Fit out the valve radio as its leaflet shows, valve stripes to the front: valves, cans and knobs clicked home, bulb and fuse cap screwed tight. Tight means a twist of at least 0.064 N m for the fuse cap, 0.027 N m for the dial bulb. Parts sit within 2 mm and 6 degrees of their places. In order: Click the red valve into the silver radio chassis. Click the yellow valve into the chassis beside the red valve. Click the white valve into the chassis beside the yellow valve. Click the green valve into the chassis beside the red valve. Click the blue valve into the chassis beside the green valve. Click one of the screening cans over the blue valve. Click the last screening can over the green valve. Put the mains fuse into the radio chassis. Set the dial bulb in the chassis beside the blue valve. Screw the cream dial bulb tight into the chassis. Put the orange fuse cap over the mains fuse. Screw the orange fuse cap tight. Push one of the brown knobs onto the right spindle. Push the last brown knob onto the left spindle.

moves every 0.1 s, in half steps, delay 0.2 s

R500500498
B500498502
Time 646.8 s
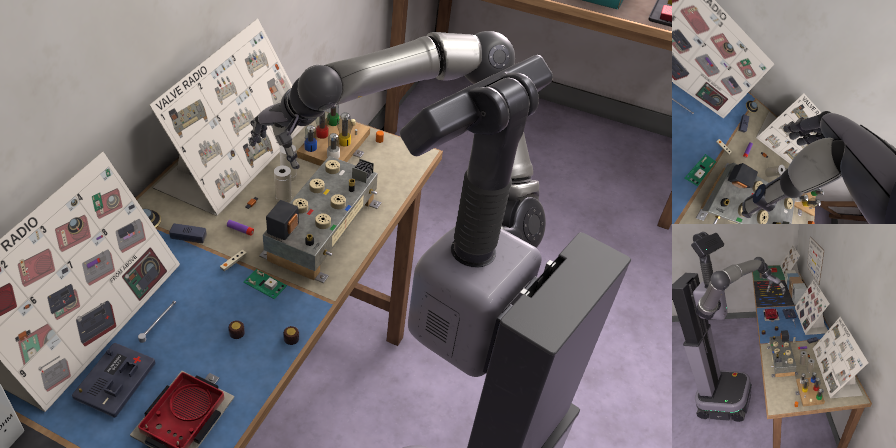C545 R476725516500600500424500565080t513490603i518589604m503590605r489590602e566683528

B499491506
B497481513
R504498502 B496472520
B495463526
B494455531
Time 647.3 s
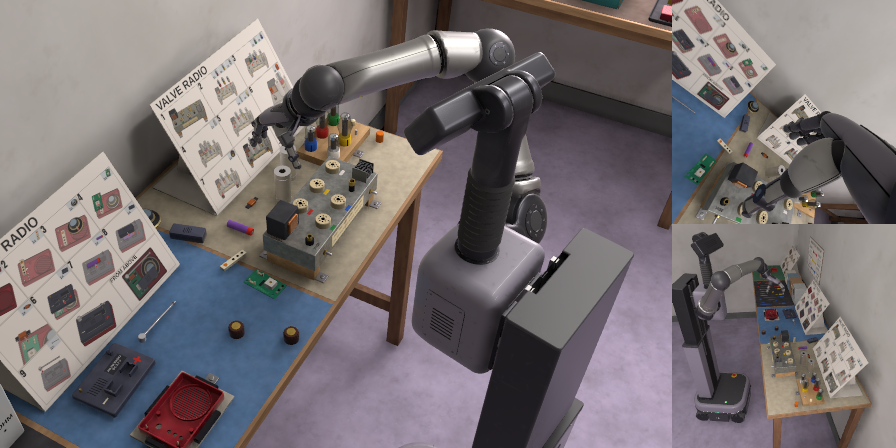C545 R478725517500600500422500562080t513490603i518589604m503590605r489590602e568683532

B494447536
B494441541
B493436545
B492432548
B492429550
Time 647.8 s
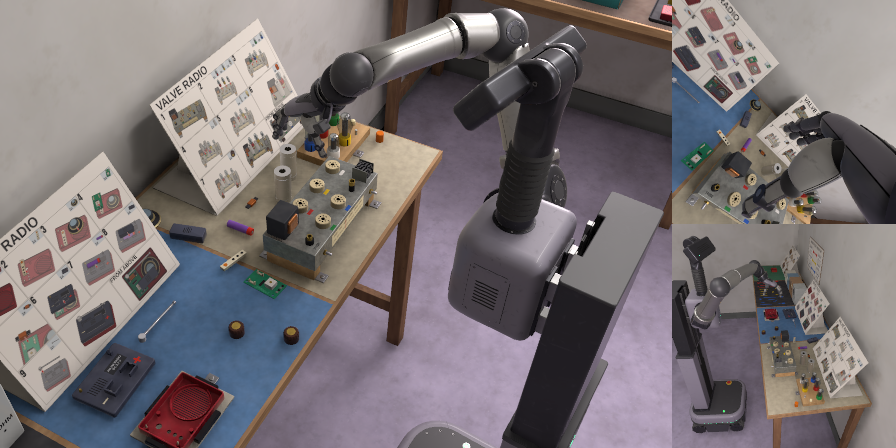C545 R489725525500600500414500551080t513490603i518589604m503590605r489590602e576683551

B493427551
B493427551
B492428550
B492431548
B493435545
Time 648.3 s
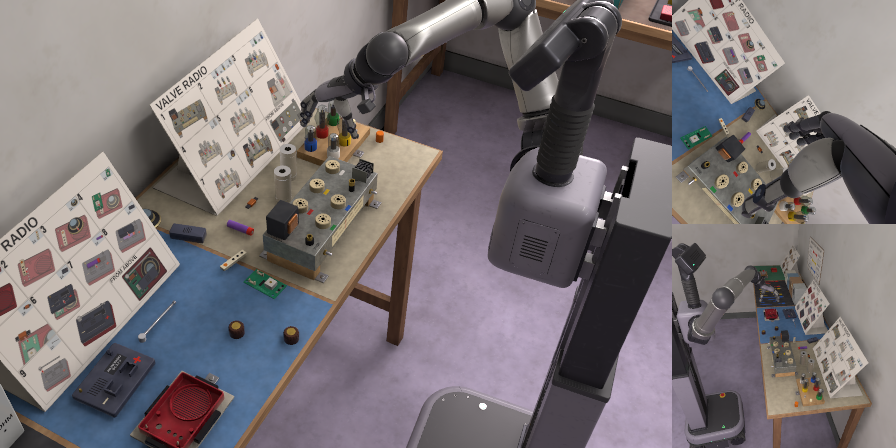C545 R503725537500600500406500535080t513490603i518589604m503590605r489590602e583683578

B494439542
B494445538
B494452534
B495461528
B496469522
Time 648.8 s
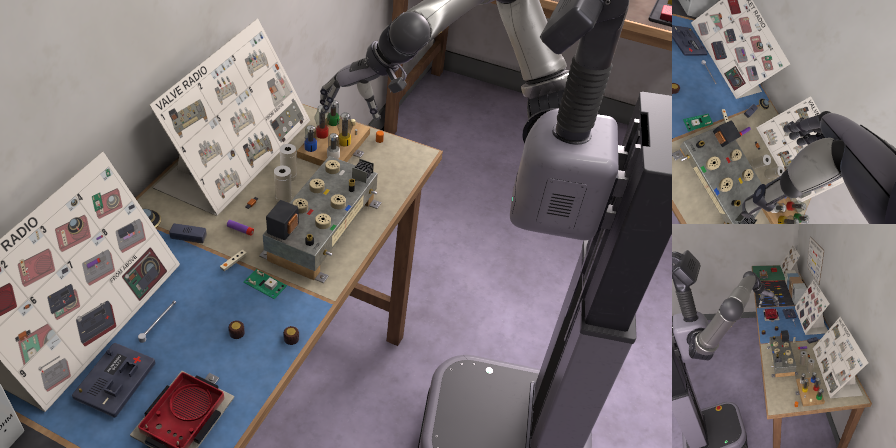C545 R511725549500600500402500521080t513490603i518589604m503590605r489590602e585683601

B497478515
B498488509
hold
hold
hold
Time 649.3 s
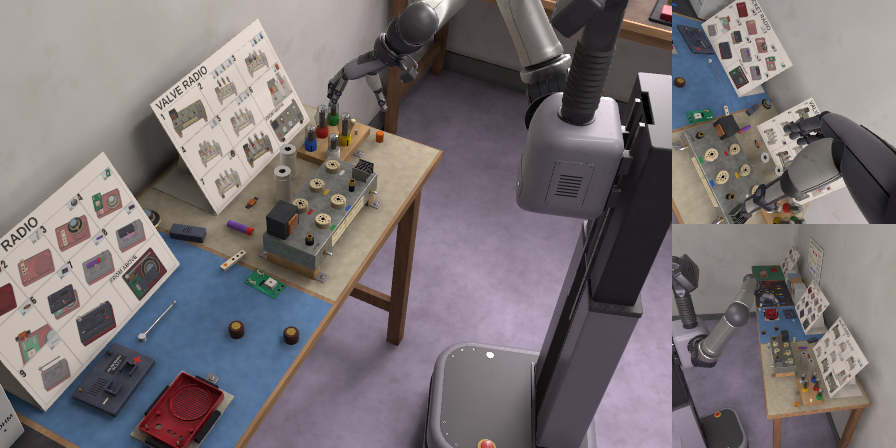C545 R514725553500600500401500516080t513490603i518589604m503590605r489590602e584683608

hold
hold
hold
Rr500495501
Ri501500500m501500500r500472498
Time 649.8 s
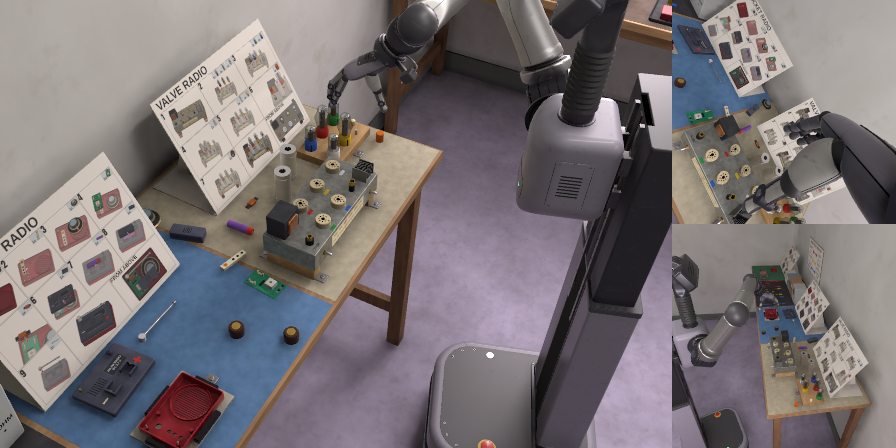C545 R514725552500600500401500516080t513490603i518589604m503590605r489590602e584683608

Ri502500500m502500500r501448478
Rr502453460
Rr501474458
Rr500493477
Rr501499492
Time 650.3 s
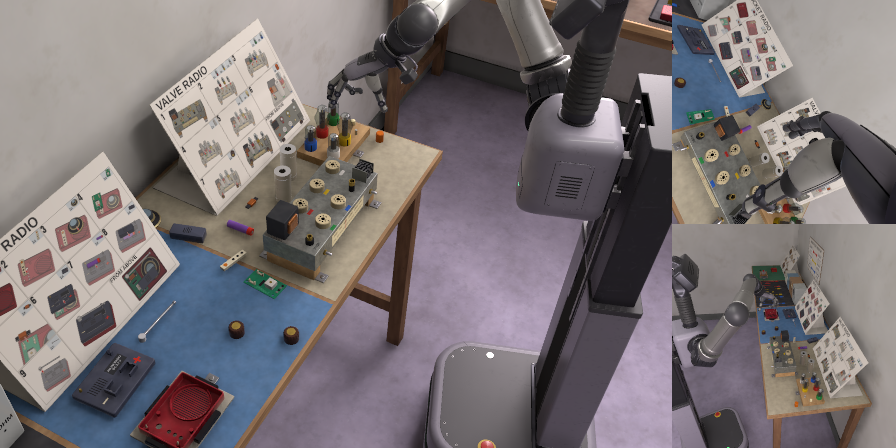C545 R514725552500600500401500516080t513490603i520589604m505590605r491534566e584683608

Rr500500496
hold
R496498498500500504500
R488492499497500508500
R478486499492502515500
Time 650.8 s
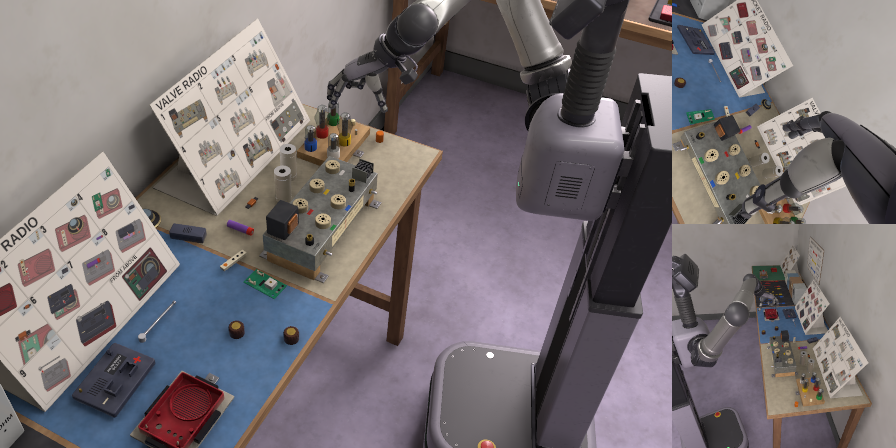C545 R514725552500600500401500516080t513489603i520589604m505590605r491533556e584683608

R466478500487502523500e498508514
R456470501482504532500e498512520
R445460501479502540500e497516526
R439450501474500545500e498518530
R436440500470498551500e498520534
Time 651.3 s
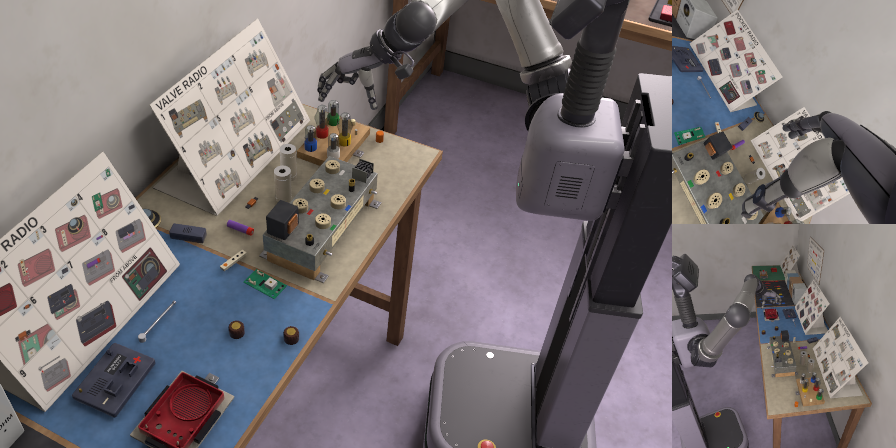C545 R506721552484598492403486518080t513489603i520589604m505590605r491533556e584684611

R437428501465494556500e499524538
R442418499463490560500e501528540
R450410498460484564500
R462406497460476564500
R476404495460468564500
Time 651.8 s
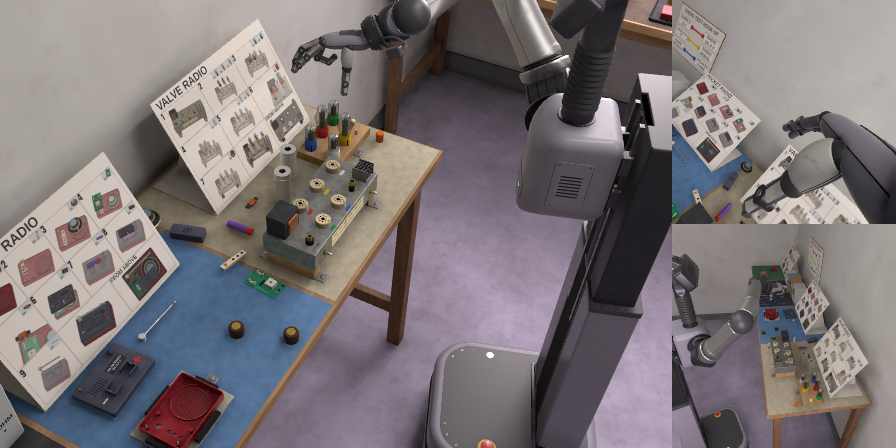C545 R493707552452582470412457521080t513489603i520589604m505590605r491533556e584689618

R495408495465462560500e508540551
R513418493469454557500e512542552
R531434494476448549500e514542550
R547456494485442541500e516548552
R561482495494440532500e518552553
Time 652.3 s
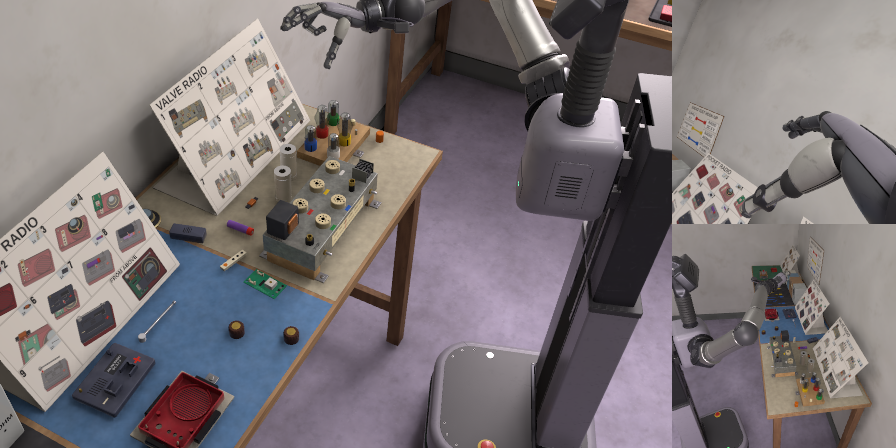C545 R491690550437552442429432516080t513489603i520589604m505590605r491533556e585694625

R568510500506440521500e520554551
R571540509517444510500e522556549
R568566518526448501500e525556545
R563596530537456490500e527556544
R555620547547466479500e529556542
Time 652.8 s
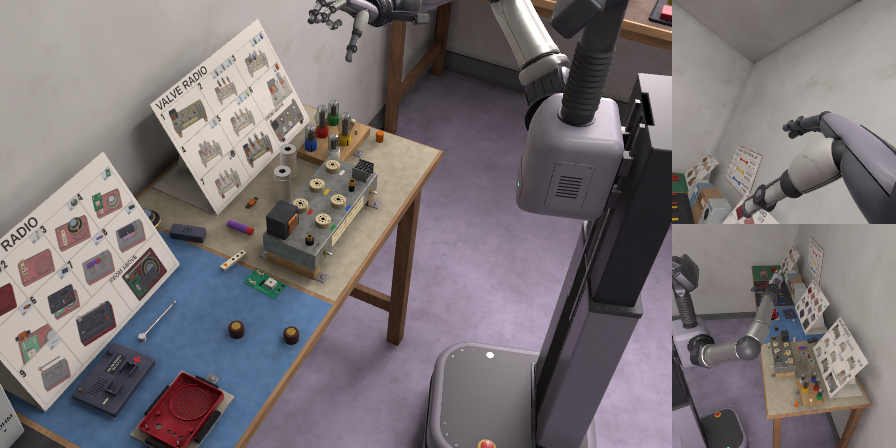C545 R503688550456541421440420492080t513489603i520589604m505590605r491533556e589704635

R545634562554480470500e532554538
R533644578557492465500e534552534
R523648597559506459500e537548531
R515646613560520457500e537546527
R511638624560530457500e538540523
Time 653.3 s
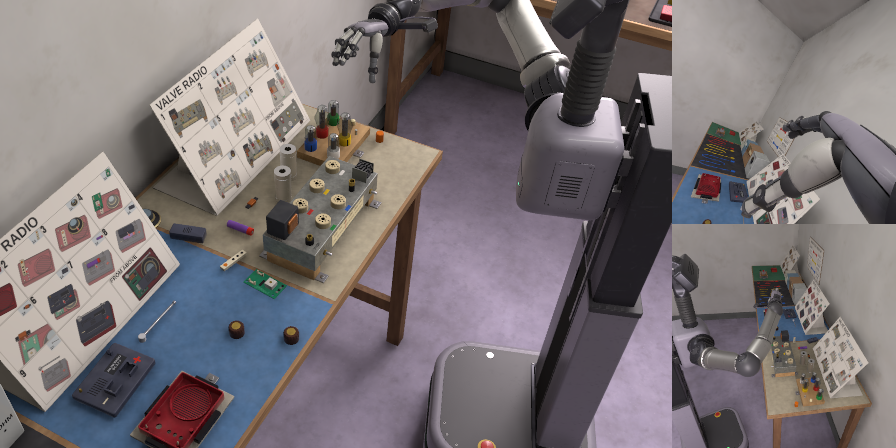C545 R513716563480572434432441456080t513489603i520589604m505590605r491533556e596716644

R508628634557540459500e536540520
R507614640553548462500e538538519
R507602640548554466500e533532514
R510586636544556469500e533528512
R513572628539556475500e529526510
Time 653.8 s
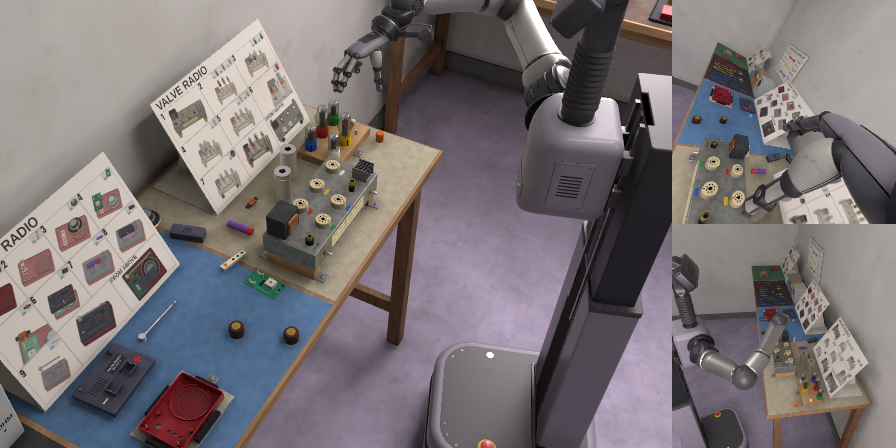C545 R515739587490593465412475459080t513489603i520589604m505590605r491533556e601723648

R514556619535554480500e527528509
R515544607530550483500
R515532592526544487500
R513524574521536490500
R511516556517528494500
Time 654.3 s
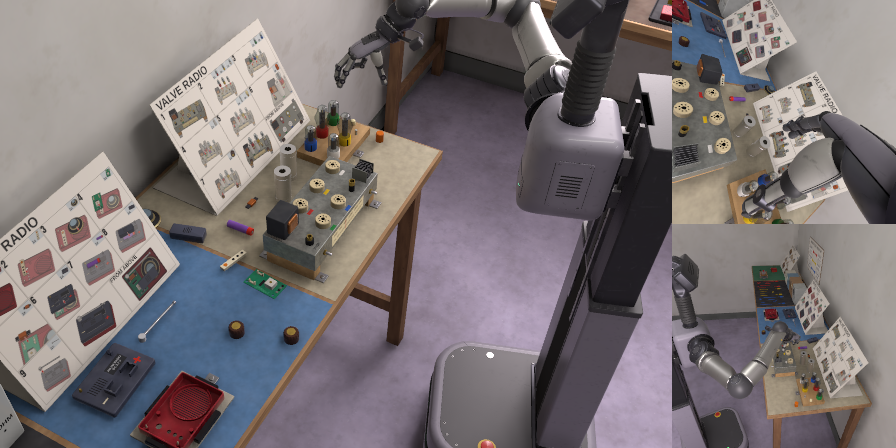C545 R518753612497599490401496490080t513489603i520589604m505590605r491533556e607728650

R510510537512520497500
R506506521
hold
hold
hold
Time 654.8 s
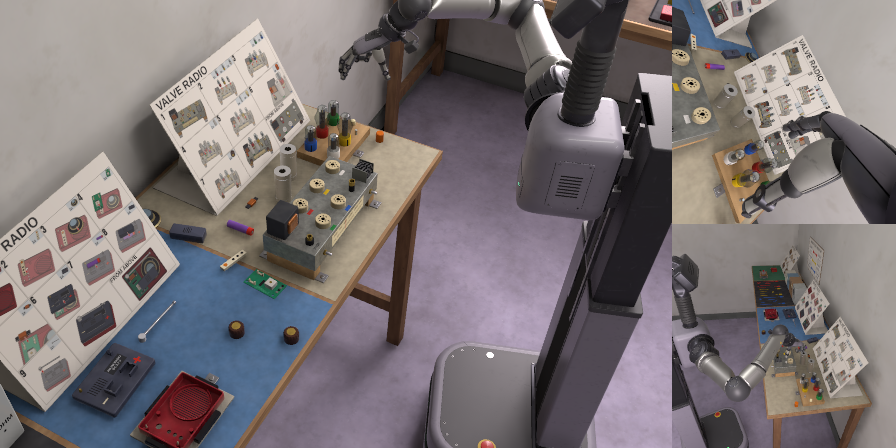C545 R520756622500600500400500506080t513489603i520589604m505590605r491533556e610730650

R500498498
hold
hold
R500496496
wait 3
R487512508500496498500t500501501i500497501m500498500
R473530523500492498500t500510501i500487501m500490500
R453554543500488498500t500513501i500486501m500488500
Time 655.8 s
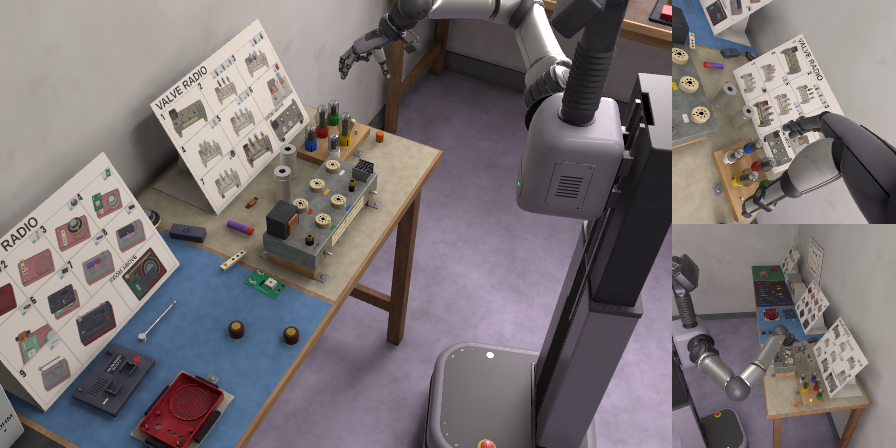C545 R519755622500600500400500506080t513489603i520588604m505589605r491533556e610730650

R439570559500482500500t500512501i500489500m500488500
R427584570500480500500i500492500m500488500
R422590577502478500500t500503499i500496500m500495500
R420592577502478500500t500503498i500496500m500495500
R423590573502478502500t500499500i500499500e431518486
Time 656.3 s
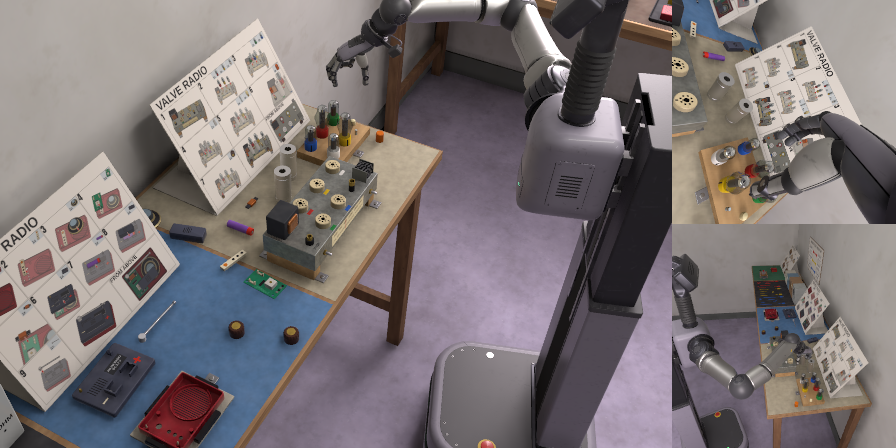C545 R510767631501600499400501496055t513504606i520572606m505573605r491533556e606730650

R434582565502480502500t500514499i500491499m500490498r500500498
R447574552502484502500t500502500i500500499m500499500r500500499
R466560532t501516498i500493499m500493499r500501499
R482546516t500498500i500504501m500504501r500500501
R493530505i500503501
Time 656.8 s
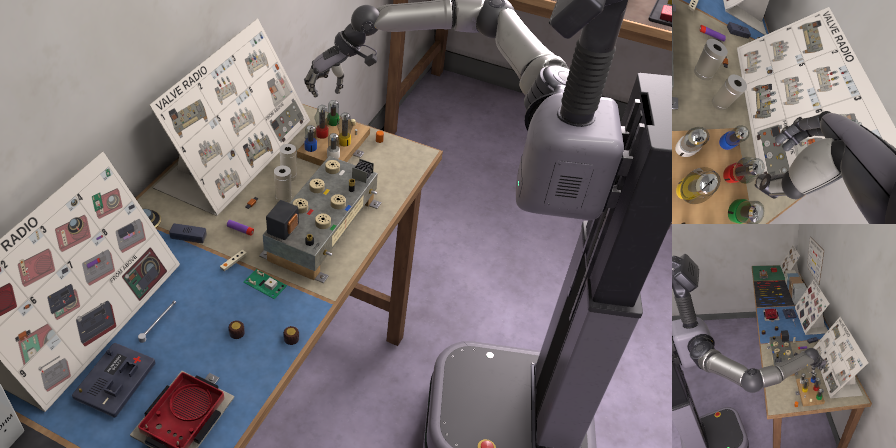C545 R496784644501600500402501482041t513512605i520566605m505566605r491534555e592733647

R500516500
hold
hold
hold
hold
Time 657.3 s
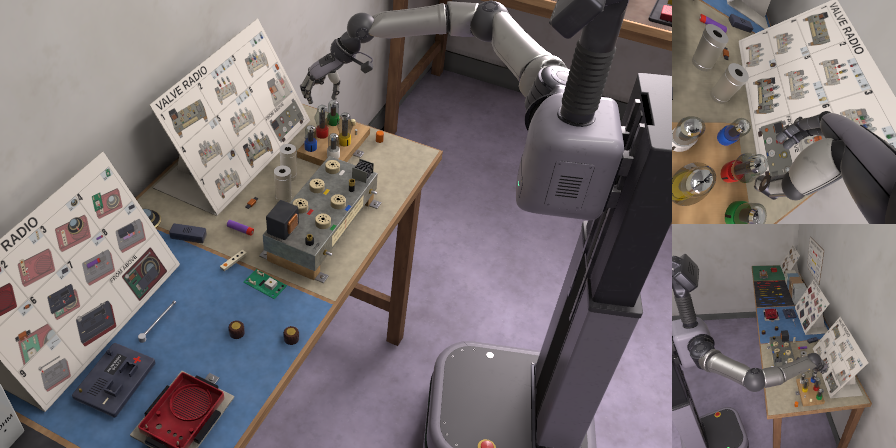C545 R495788645501600501402501482046t513510605i520569606m505569605r491533556e590735646

R502516498t500505500i500496500m500495500
R502536498
R502552498t500505500i500495500m500495500
R502554498t500504500i500494500m500495500
R502546498t500504500i500494500m500495500
R502534498t500504500i500494500m500495500
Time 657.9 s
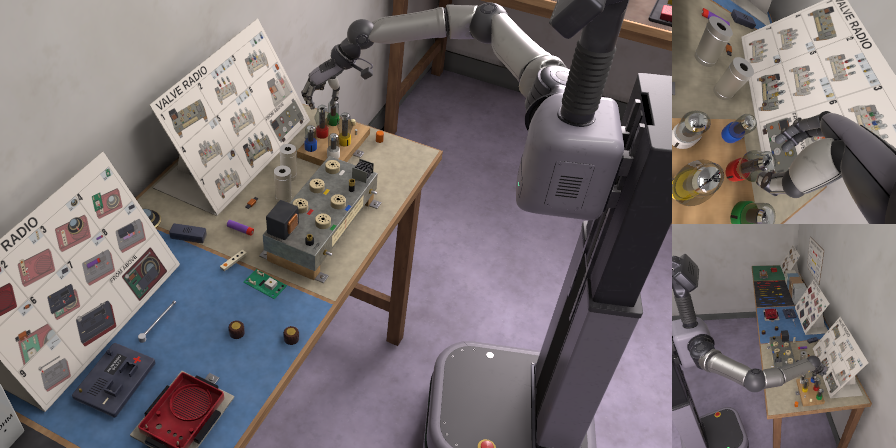C545 R495793645501600500402501482037t513515605i520564606m505564605r491533556e590736646

R500520498t500505500i500493500m500495500
Rt500505500i500493500m500495500
Rt500501499i500498499m500499499
Rt501511497i499495498m500496498r500500499
Rt502521494i499491497m500492497r500500497
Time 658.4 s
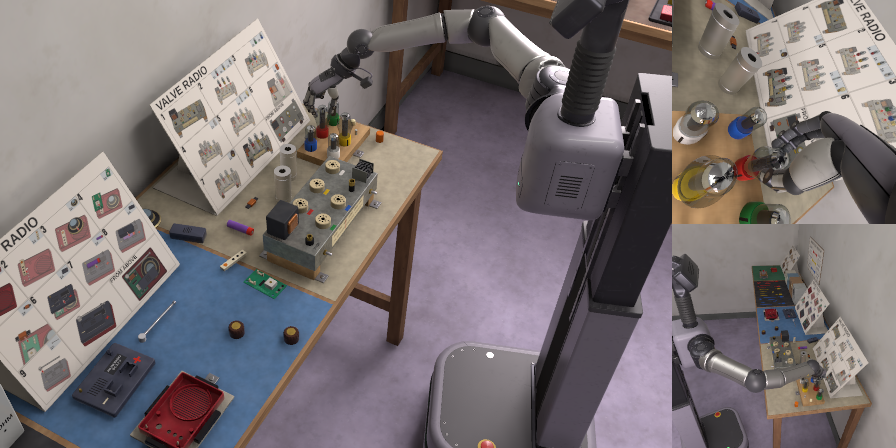C545 R495799645500600501402500481026t513518605i520556606m505558606r491533556e589737646

R502502500t502526491i498487496m500489496
Rt502525492m500488496
R502498500i498487496r500500498
R502478500m499487495r500500498
R502452498r500500498
R500414496500504500500r500500498
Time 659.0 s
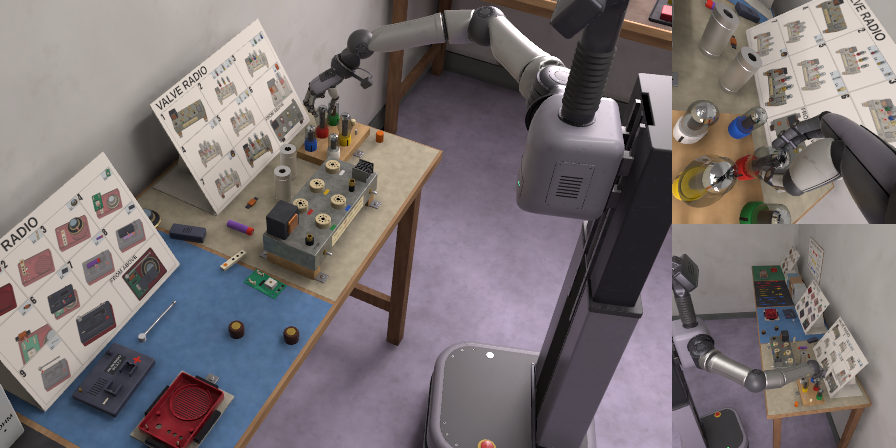C545 R495799645500600501402500482024t513521604i520556605m505558605r491533552e589738646

R501384490500510500500e514468504
R496370467500514500500r500501498e508466501
R493376439500516500500e506460497
R488404402500518500500e489460491
R485436373500518500500r500501498e478462485
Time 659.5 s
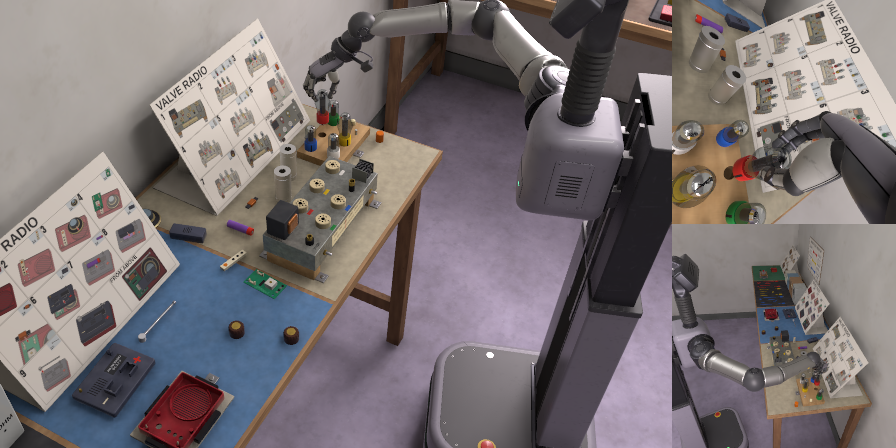C545 R495782643500600500401501486023t513521604i520556605m504558605r491534549e591732646

R483464355500520500500e466466480
R482482347500518500500e457470475
R481490343500518500500e442470465
R481494343500518500500e437470458
R481496341500520500500e428468447
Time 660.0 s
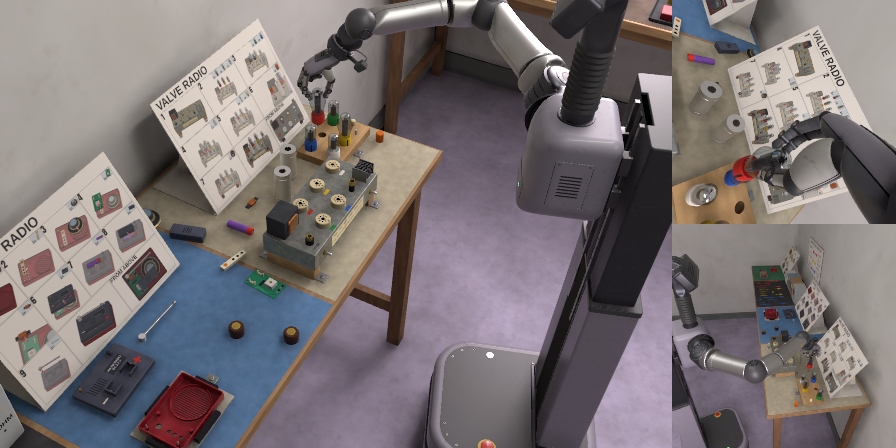C545 R492771619501600500400501498023t513521604i520556605m504558605r491535547e585725642

R481496341500520500500e423472438
R481496341500518502500
R481496343500518502500
R482496347500518502500
R483496353500518500500
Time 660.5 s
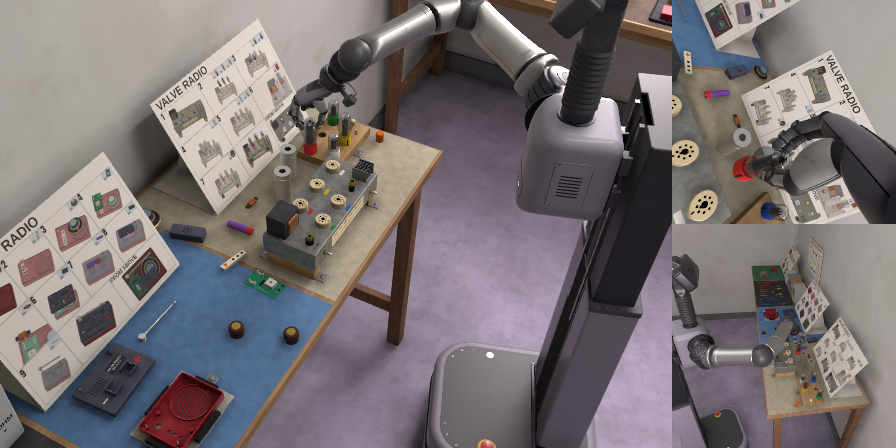C545 R488771592501600501400501510023t513521604i520556605m504558605r491535547e573720633

R486500369500516500500e435488408
R487504388498512500500e447496419
R493514423498508502500e462508445
R497520457
R500520482500502502500
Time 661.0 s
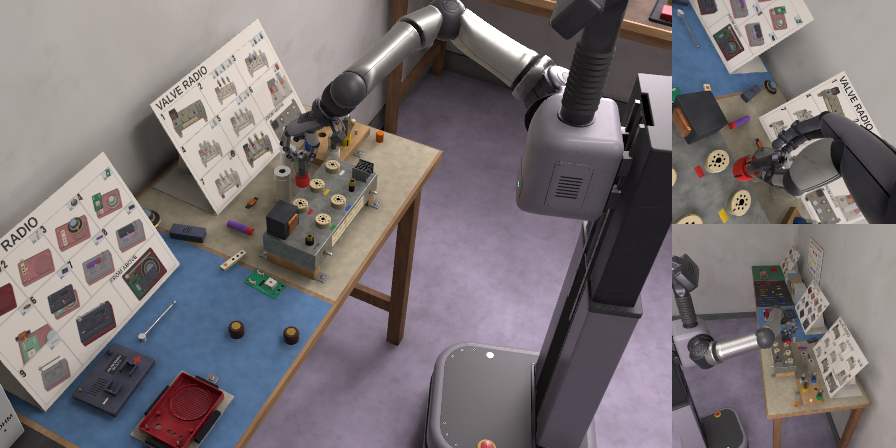C545 R485771564501600500402501521023t513521604i520556605m504558605r491535547e558716613

hold
hold
hold
hold
hold
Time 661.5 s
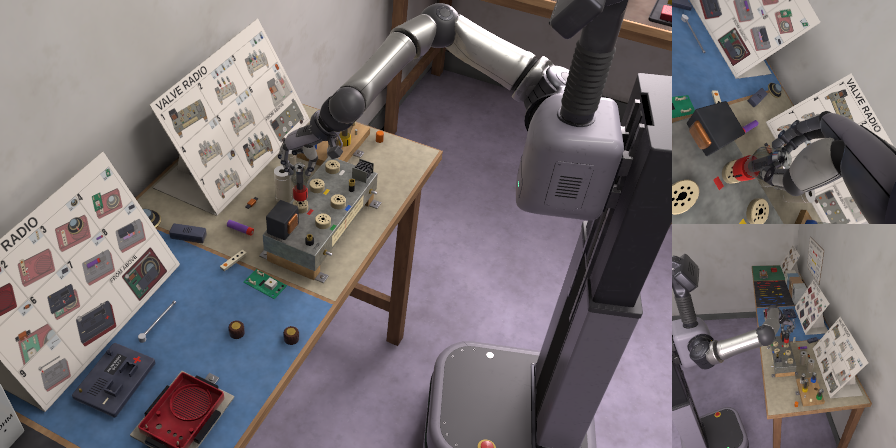C545 R484774560500600500403500523023t513521604i520556605m504558605r491535547e557717612

R500504500
R500510502
R500514502
R500516500
R500518498
R500518498
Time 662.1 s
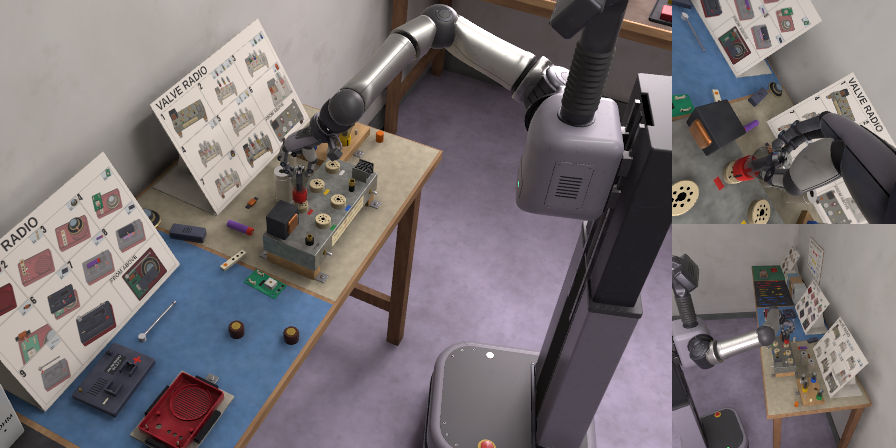C545 R484776561500600500403500522023t513521604i520556605m504558605r491535547e557718612

R502518498
R502518498
R502518498
R502520498
R500524500
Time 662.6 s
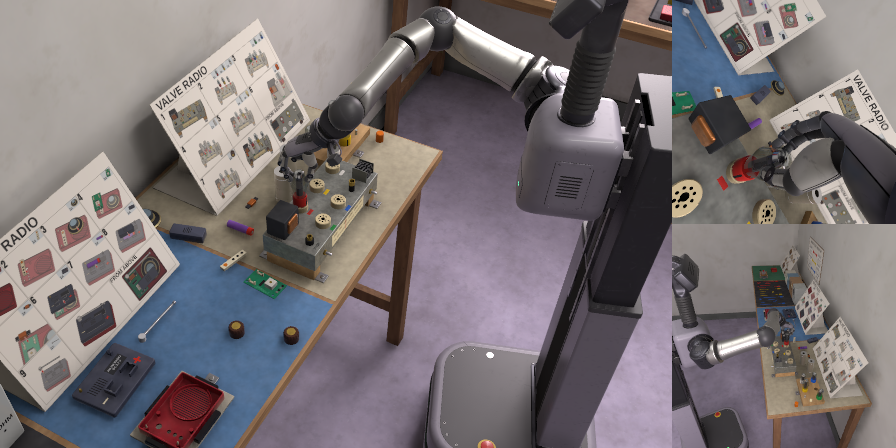C545 R484779560500600500403500522023t513521604i520556605m504558605r491535547e556719612

R500528500
R500530502
R500532502
R500532502
R500532502
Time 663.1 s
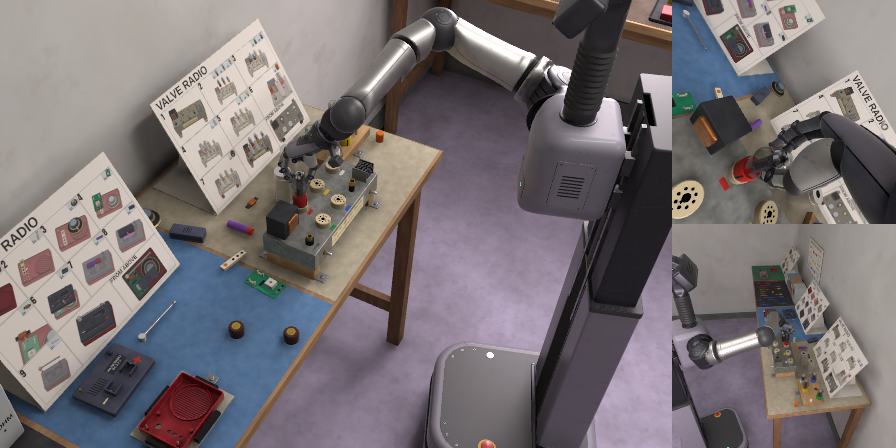C545 R484780560499600499403499522024t513520604i520556605m504558605r491535547e556720612

R500534502
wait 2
R496502500t502519494i499490497m500491497r500501500
R498500502t501507499i500497499m500497499
R498500502t500499500i500501500m500501500r500499500
R500496502t500498500i500502500m500503500r500499500
R502478500t500498500i500504500m500504500
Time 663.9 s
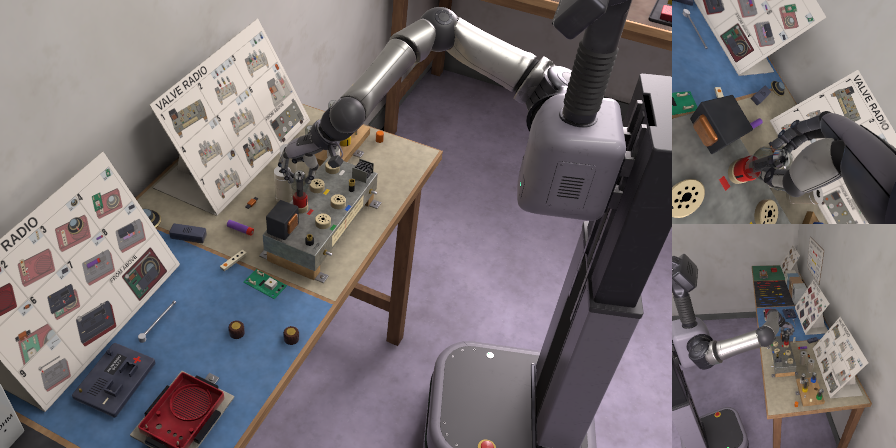C545 R484780560500600500403500522025t513519604i520556605m504557604r491536547e556719611

R503460506t500497500i500504500m500505500
R512452532500508500500t500491500i500511500m500509501r500499504
R524460565500516500500t500492500m501507501e531484544
R536480599500524500500t500495500r501498505e544492566
R544500622500530500500m501502500r500500505e553502577
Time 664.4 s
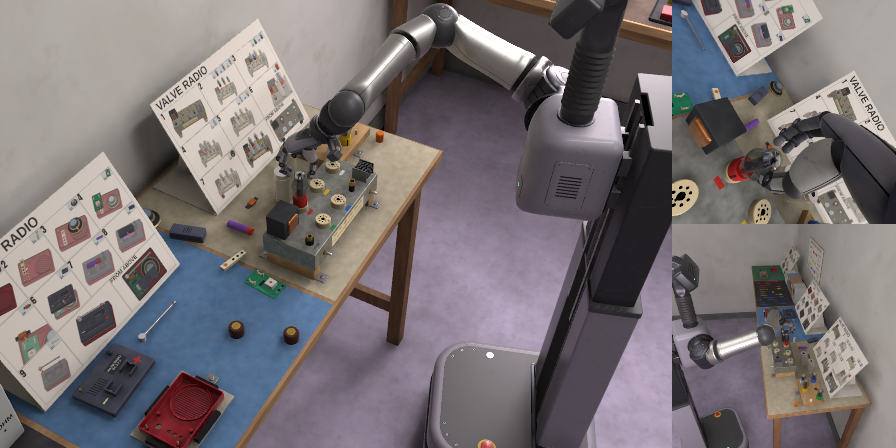C545 R485775563500600500403500524040t513512604i520564605m504566605r491534549e559716614

R547514633500532498500r500500504e561508580
R548520637500532498500e565512578
R548522637500532498500e570516575
R550522637502532500500r500500501e572518571
R550524637502534500500e573522565
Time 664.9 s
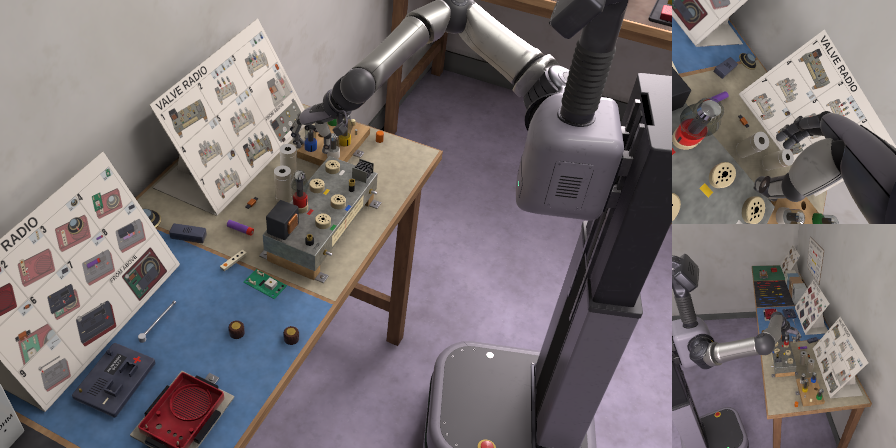C545 R492775587500600499409501542047t513509604i520569605m505569605r491534555e570717629

R550524637502534500500e573522559
R548522637500534500500e574528555
R548524635500532498500
R547524633500532498500
R545524624500530498500
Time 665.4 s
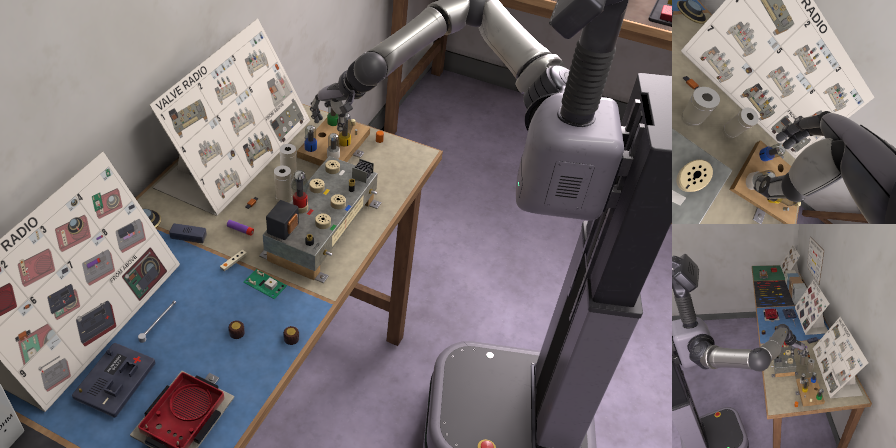C545 R500779611500600500419500559047t513509604i520569605m505569605r491534556e581721639

R538524605502526500500
R530526584502520500500
R520530553502514500500
R511532527
hold
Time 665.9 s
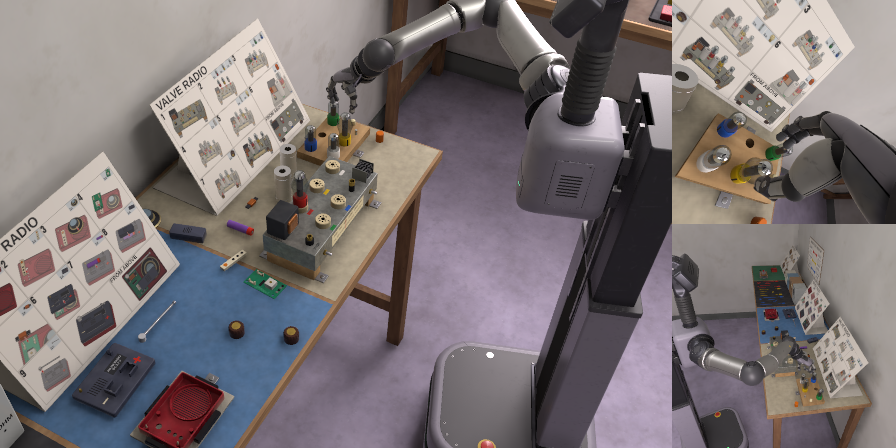C545 R508785635500600500433501574047t513509604i520569605m505569605r491534556e594726646

R502514502
hold
hold
hold
hold
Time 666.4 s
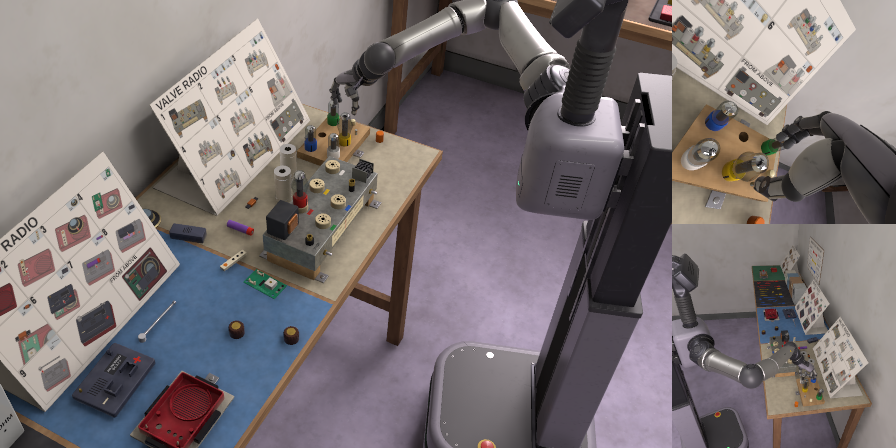C545 R509788638501600500435500576047t513509604i520569605m505569605r491534556e594727647

R500516498t500506500i500495500m500495500
R500536498
R500550500i500495500m500495500
R500552500t500504500i500495500m500495500
R500544498t500504500i500495500m500495500e490518499
R500534496i500496500m500495500
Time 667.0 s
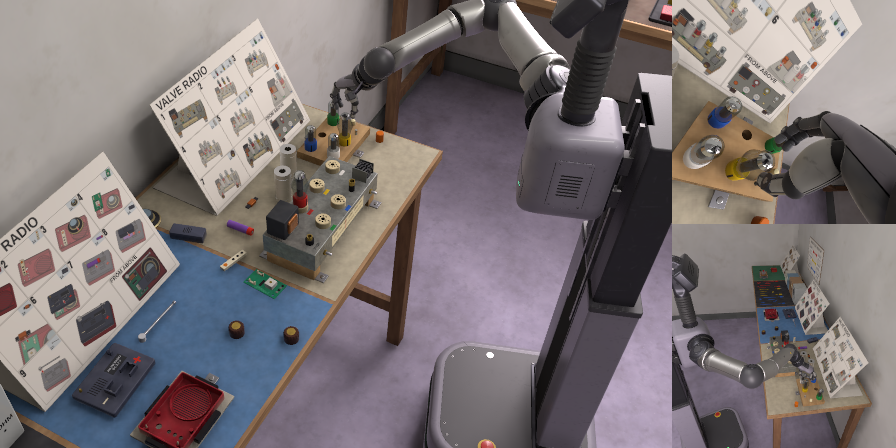C545 R509793638501600500435500576037t513514604i520564605m505564605r491534556e593728646

R500520496t500504500i500496500m500495500
Rt500504500i500496500m500495500
Rt500499500i500496500m500500499
Rt500505499i499498500m500498499
Rt501515496i499495498m500493497r500500498
